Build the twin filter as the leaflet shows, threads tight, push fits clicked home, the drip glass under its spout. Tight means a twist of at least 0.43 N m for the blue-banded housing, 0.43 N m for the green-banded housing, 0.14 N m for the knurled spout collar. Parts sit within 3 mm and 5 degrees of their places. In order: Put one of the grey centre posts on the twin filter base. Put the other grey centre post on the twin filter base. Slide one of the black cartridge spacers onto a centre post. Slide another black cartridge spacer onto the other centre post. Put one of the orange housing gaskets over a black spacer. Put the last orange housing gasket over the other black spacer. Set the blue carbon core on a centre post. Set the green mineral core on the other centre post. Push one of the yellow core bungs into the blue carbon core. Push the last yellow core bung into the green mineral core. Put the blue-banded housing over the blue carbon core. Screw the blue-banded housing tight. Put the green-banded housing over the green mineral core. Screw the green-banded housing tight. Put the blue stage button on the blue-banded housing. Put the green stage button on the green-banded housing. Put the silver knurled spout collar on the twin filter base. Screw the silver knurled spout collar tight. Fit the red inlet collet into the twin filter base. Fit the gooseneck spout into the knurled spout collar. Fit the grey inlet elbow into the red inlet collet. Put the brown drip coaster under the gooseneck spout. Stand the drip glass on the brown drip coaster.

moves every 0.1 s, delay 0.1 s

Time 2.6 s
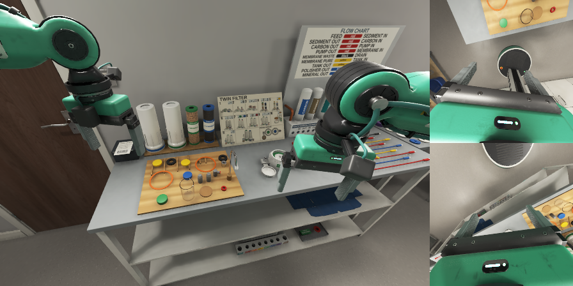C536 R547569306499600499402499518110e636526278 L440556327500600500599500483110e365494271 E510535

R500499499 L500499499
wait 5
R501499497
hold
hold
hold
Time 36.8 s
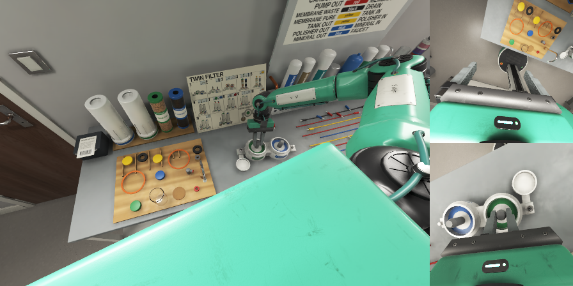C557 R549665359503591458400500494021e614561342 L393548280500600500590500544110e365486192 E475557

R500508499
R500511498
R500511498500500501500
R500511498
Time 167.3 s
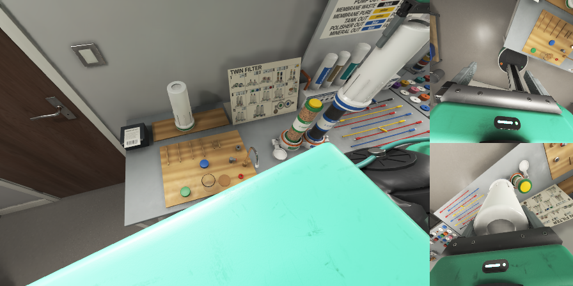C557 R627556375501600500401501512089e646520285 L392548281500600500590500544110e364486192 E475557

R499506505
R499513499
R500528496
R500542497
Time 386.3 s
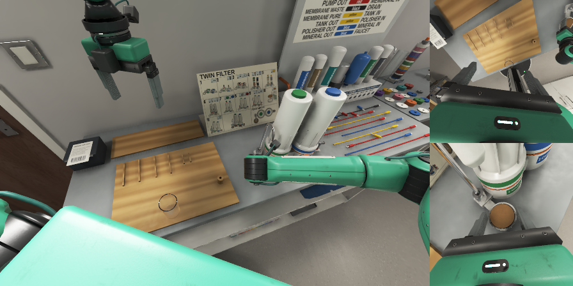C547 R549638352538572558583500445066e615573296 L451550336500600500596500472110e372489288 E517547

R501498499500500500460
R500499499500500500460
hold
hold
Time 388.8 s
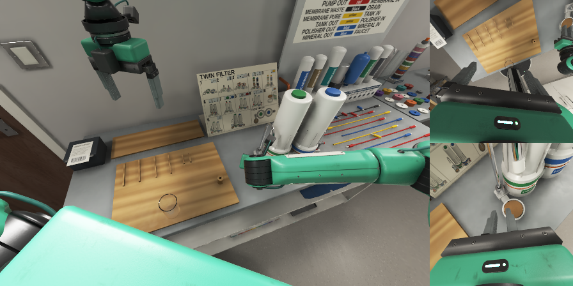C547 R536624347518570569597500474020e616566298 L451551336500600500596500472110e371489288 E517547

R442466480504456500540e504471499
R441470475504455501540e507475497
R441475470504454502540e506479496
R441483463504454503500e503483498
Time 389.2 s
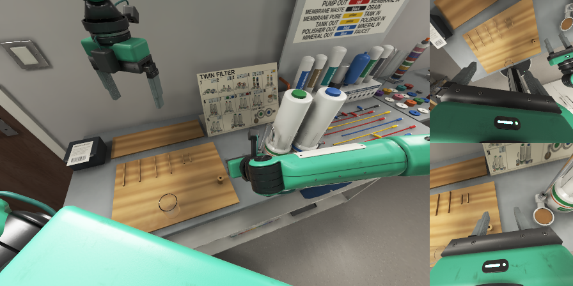C547 R511611338473566570593500536067e617554298 L451550336500600500596500472110e372489288 E517547

R442492457503454503500e497484502
R446502453502455503500e490489506
R450512451502456503500e489506508
R456518454501461504500e486517511
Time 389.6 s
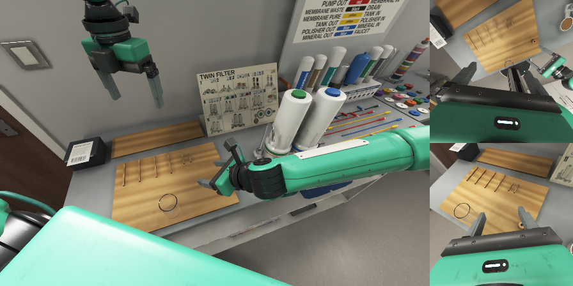C547 R491609323437562546559500581075e615547299 L451550336500600500596500472110e372489289 E517547

R463519458500467504500 Le502498501
R472516467500475503500
R480515476500483501500e477497512
R486508487500491501500e486505507
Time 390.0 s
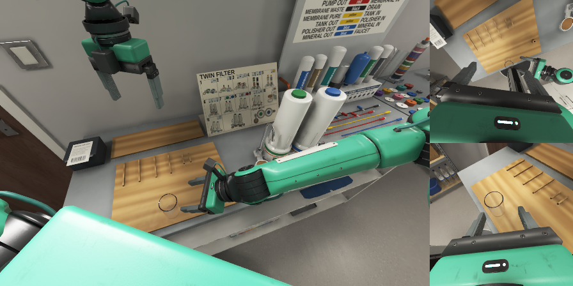C547 R475616306419558512514500599075e606550305 L451551336500600500596500472110e372489288 E517547

R489507493500496501500
R493505497
R496502499
R498501499
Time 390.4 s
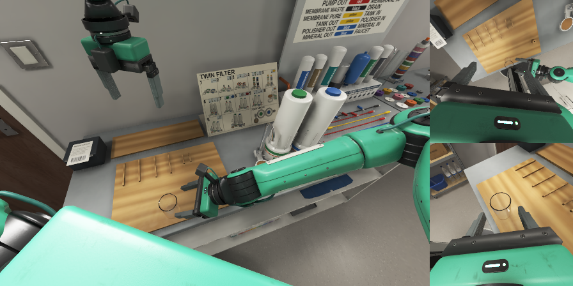C547 R470619302418557505506500600075e602552307 L451550336500600500596500472110e372489288 E517547

hold
hold
hold
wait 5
R494504499
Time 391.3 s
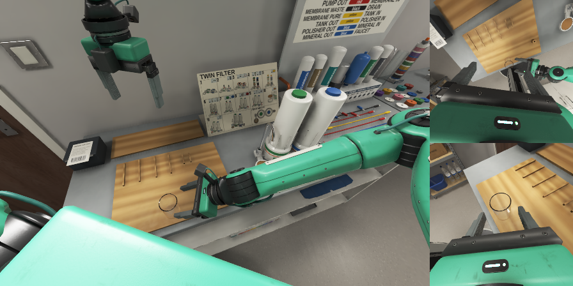C547 R469619302418557505506500600075e601553307 L451550336500600500596500472110e372489288 E517547

R487509499
R480513500
R478514500
R480513500
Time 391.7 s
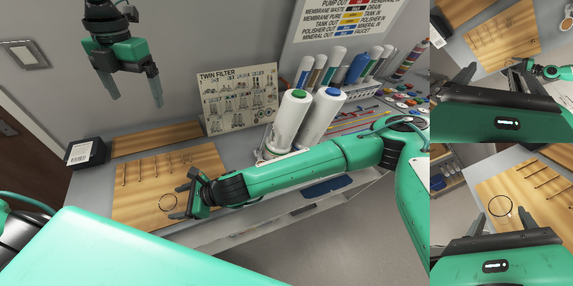C547 R463623303418557505506500600075e597558309 L451550336500600500596500472110e372489288 E517547

R485509499
R492504499
R498501499500500500475
hold
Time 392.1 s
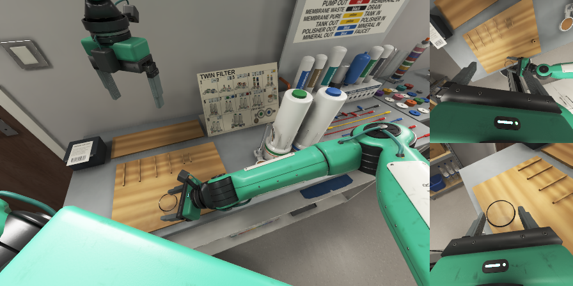C547 R458627303418557505506500600075e591565311 L452550336500600500596500472110e372489288 E517547

hold
hold
R501498499
R501492499500500500493e499490501
R501482499500501500500e500481502
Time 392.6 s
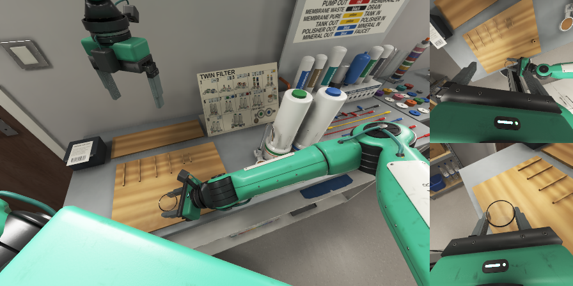C547 R458627303418557505506500600056e590564311 L451550336500600500596500472110e372489288 E517547

R505467502500503500500e505474500
R512454507501508500500e516474496
R525448517501520500500e529491489
R538452526500532501500e535511484
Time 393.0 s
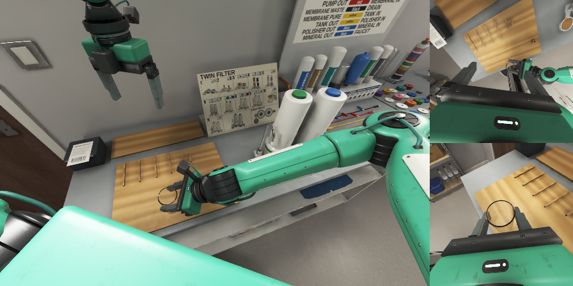C547 R460615305419558509511500599056e594556310 L452551336500600500596500472110e372489288 E517547

R550460533500540501500e535519483
R558470536501543501500e527516485
R563482537501546501500e519513489
R567494536501548501500e512514492
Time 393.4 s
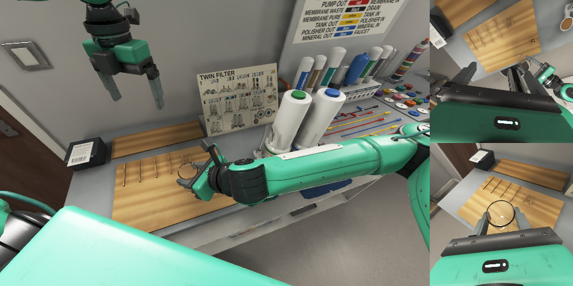C547 R478599318434558548559500581056e607561304 L451551336500600500596500472110e372489288 E517547

R570505533500548500500e505516494
R570513528500548500500e501521496
R570523522500548500500e498511500
R568530515500546500500e493489505
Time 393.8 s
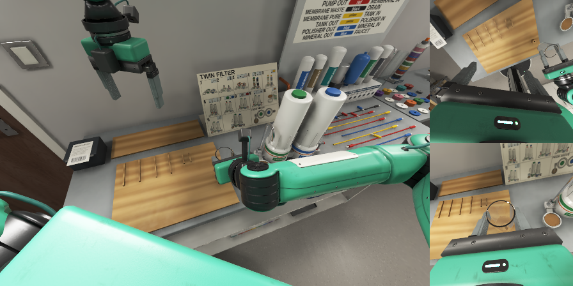C547 R507599332479558579597501525056e611567301 L451550336500600500596500472110e372489288 E517547

R563534507500542499500e489475509
R557535501500538499500e488476509
R543530503500530499500e487479509
R530522508500521500500e487481507
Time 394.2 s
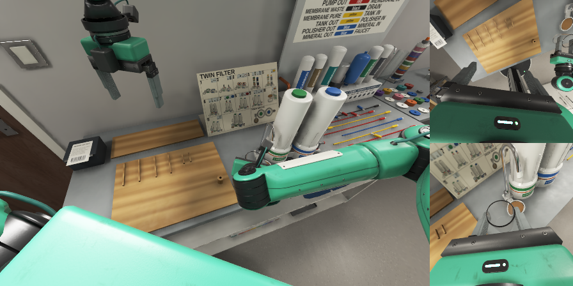C547 R533613337528558577594500465056e608560303 L451550336500600500596500472110e372489288 E517547

R518514510500513500500e492486505
R512507509500507500500e497490502
R507506507500503500500e498493501
R505502506e497490501
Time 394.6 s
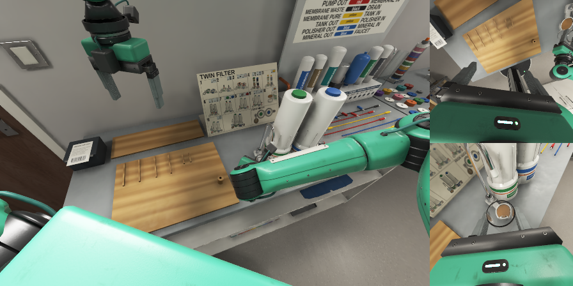C547 R542620341545557569584500446056e604554306 L451550336500600500596500472110e372489288 E517547

R504501504e497490501
R502501502e498491501
R501500500e498493501
hold
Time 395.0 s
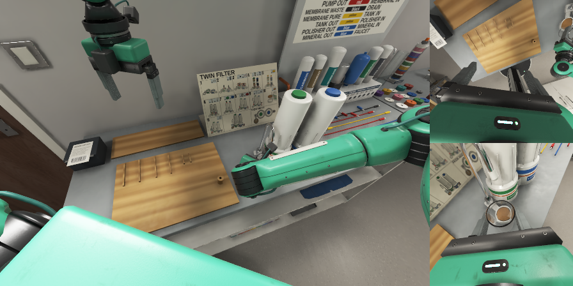C547 R543621344545557568583500445056e603550306 L451551336500600500596500472110e372489288 E517547

hold
hold
hold
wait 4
R504500504e499492500
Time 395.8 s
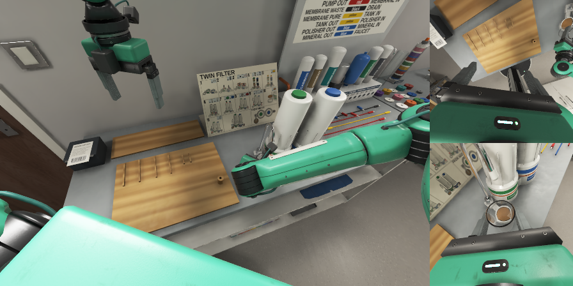C547 R543621344545557568583500445056e603549306 L451551336500600500596500472110e372489288 E517547

R508502510e498484500
R513503516e502485498
R516505519e507493496
R514506515499500500500
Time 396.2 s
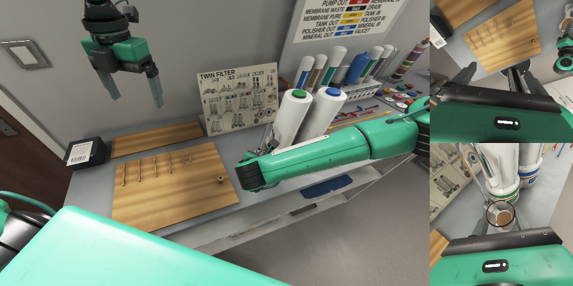C547 R547622349545557568583500445056e603544306 L451550336500600500596500472110e372489288 E517547

R508506508
R503504502
R500501500
hold
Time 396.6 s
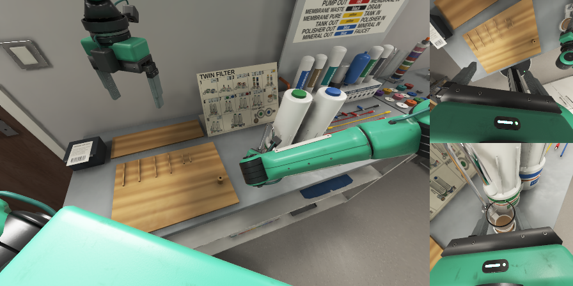C547 R550625353545558568583500445056e605545305 L451550336500600500596500472110e372489288 E517547

hold
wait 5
R501500498
R501502499
R501503499
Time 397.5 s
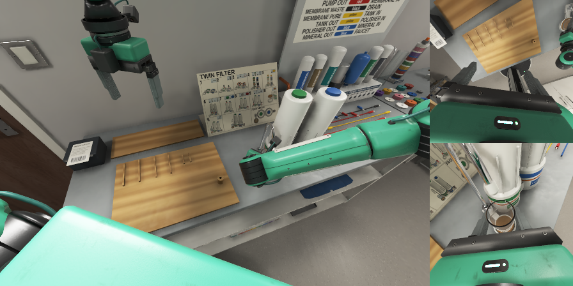C547 R550625353545558568583500445056e605545305 L451550336500600500596500472110e372489288 E517547

R500504499500500500519
hold
hold
hold
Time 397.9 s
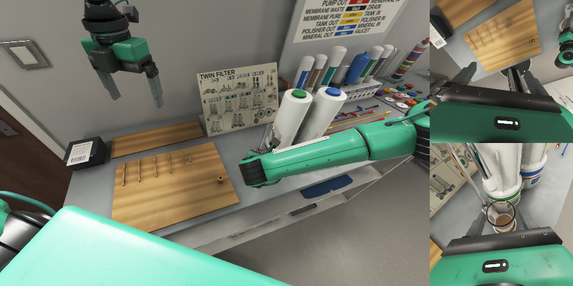C547 R550627353545558568583499445075e604546305 L451550336500600500596500472110e372489288 E517547

R501499497
R497496493
R492493486
R485489477
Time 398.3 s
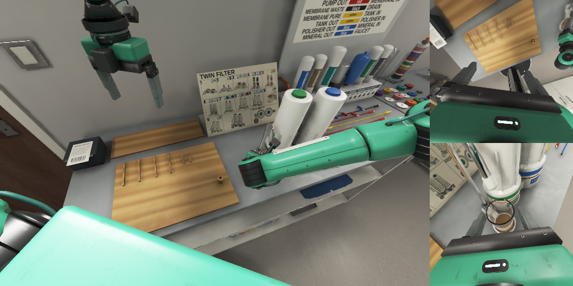C547 R549626351545558568583499445075e604546305 L451550336500600500596500472110e372489288 E517547

R482484471e489497505
R481474468e487486505
R483465468e482468504
R488462476e486463501
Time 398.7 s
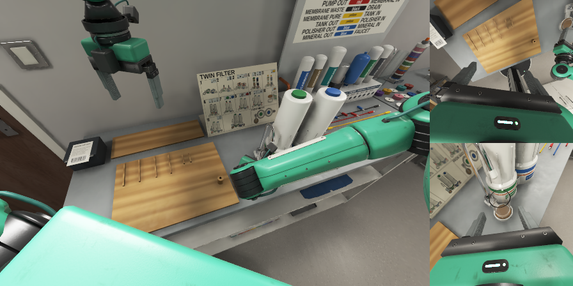C547 R541618339545558568584500445075e600544307 L451551336500600500596500472110e372489288 E517547

R492465486e489463498
R496473495e492468496
R498483499e493476496
R499492500e497488498
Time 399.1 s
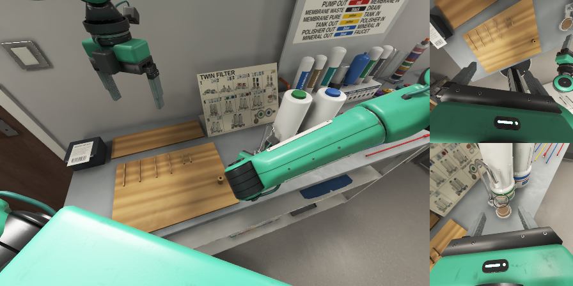C547 R538605335545558568583499445075e595529307 L451551336500600500596500472110e372489288 E517547

Re499497500
hold
hold
hold
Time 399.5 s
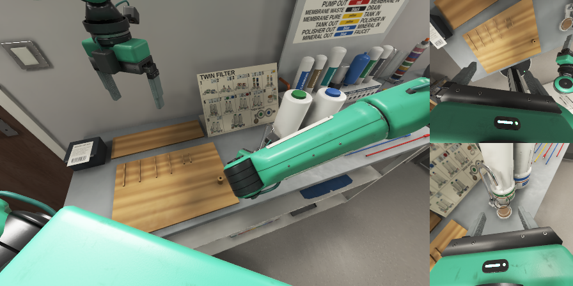C547 R538605335545558568583499445075e594526306 L451551336500600500596500472110e372489288 E517547

hold
hold
hold
hold
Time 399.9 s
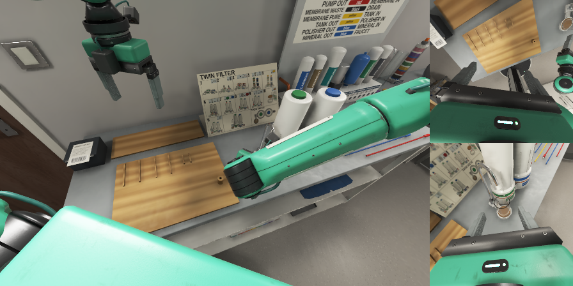C547 R538605335545558568583499445075e594526306 L451551336500600500596500472110e372489288 E517547

hold
hold
hold
hold
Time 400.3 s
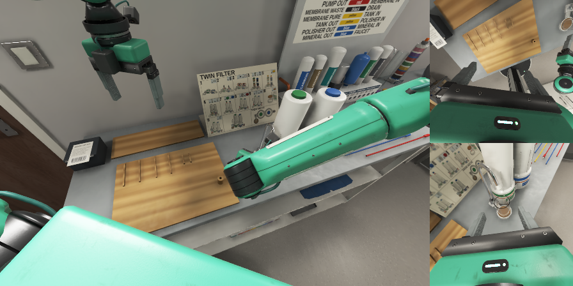C547 R538605335545558568583499445075e594526306 L451551336500600500596500472110e372489288 E517547

done
